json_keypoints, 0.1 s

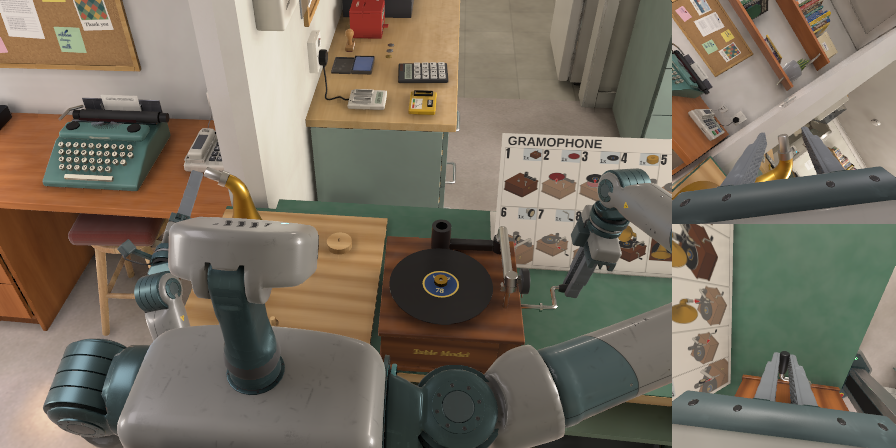R 559 -497 938, 0 17 -99, -100 0 0, 17. L 649 295 1090, 98 -1 20, -19 -42 89, 64. Base. Camera -389 -190 1940, 74 13 -66, 12 -99 -6
{"right": {"points": [559.4, -517.1, 1056.1, 577.6, -496.6, 937.8, 540.9, -496.6, 937.9]}, "left": {"points": [531.4, 296.7, 1065.3, 640.9, 277.5, 1127.1, 657.0, 312.7, 1052.1]}, "base": [0.0, 0.0, 0.000]}

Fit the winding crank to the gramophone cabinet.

{"right": {"points": [560.1, -508.6, 1055.7, 570.1, -488.3, 937.5, 550.1, -488.3, 937.5]}, "left": {"points": [531.3, 296.7, 1065.3, 640.8, 277.6, 1127.3, 656.8, 312.7, 1052.2]}, "base": [-0.2, 0.0, 0.000]}
